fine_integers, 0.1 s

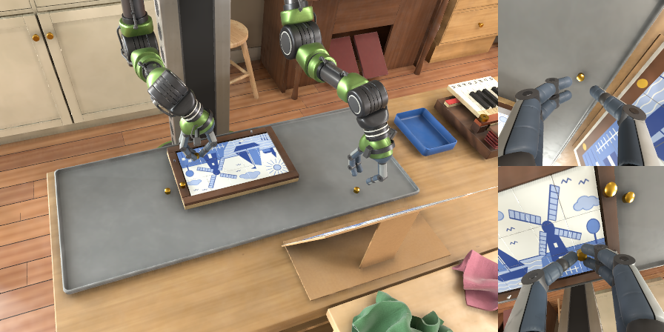R 442 -145 836, 0 -5 -100, -17 -98 5, 6, tips 0 -13 144, 12 9 146, -12 10 146. L 666 266 839, -5 -2 -100, 94 33 -5, 26, tips 0 22 146, 12 -21 147, -12 -21 146. Base. Camera 1275 -333 1704, -63 26 -73, 35 94 4
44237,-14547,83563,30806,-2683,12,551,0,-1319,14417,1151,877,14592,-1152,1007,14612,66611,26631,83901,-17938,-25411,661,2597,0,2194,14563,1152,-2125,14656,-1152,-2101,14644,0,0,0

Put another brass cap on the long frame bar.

37384,-16179,83528,30774,-2733,-161,0,0,-759,14211,1151,322,14378,-1151,444,14400,66593,26623,83925,-17937,-25409,647,2585,0,2218,14569,1152,-2110,14687,-1152,-2067,14619,-11,11,-2
